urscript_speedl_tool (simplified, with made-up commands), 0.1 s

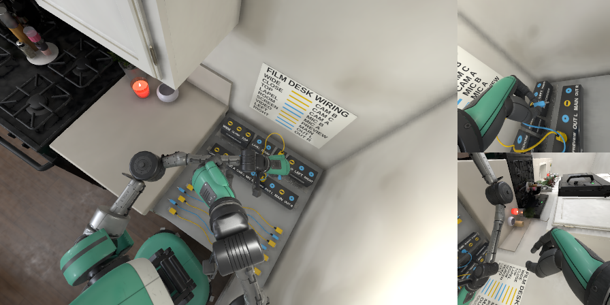R 27 519 154, 38 67 64, -85 -1 52, 10, tips 15 29 125, 15 65 125, 6 44 74, -10 40 66, -21 39 60. L 277 866 244, 27 96 6, -96 27 -4, 1, tips 16 -35 124, 16 -56 126, 6 -45 63, -10 -43 56, -22 -42 51. Base. Camera 1028, 8 93 36, 100 -8 0

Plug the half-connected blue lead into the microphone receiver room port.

right: speedl(in_tool([0.000, 0.000, 0.000, 0.00, 0.00, 0.00]), a=5)
right: rq_move(229)
right: set_thumb([0.000, 0.000, 0.000])
right: set_index([0.000, 0.000, 0.000])
right: set_middle([0.000, 0.000, 0.000])
right: set_ring([0.000, 0.000, 0.000])
right: set_little([0.000, 0.000, 0.000])
left: speedl(in_tool([-0.154, 0.014, -0.005, 0.04, -0.44, 0.50]), a=5)
left: rq_move(255)
left: set_thumb([0.007, -0.030, -0.015])
left: set_index([0.009, 0.028, -0.008])
left: set_middle([0.000, 0.000, 0.000])
left: set_ring([0.000, 0.000, 0.000])
left: set_little([0.000, 0.000, 0.000])
set_base([0.000, 0.000, 0.00])
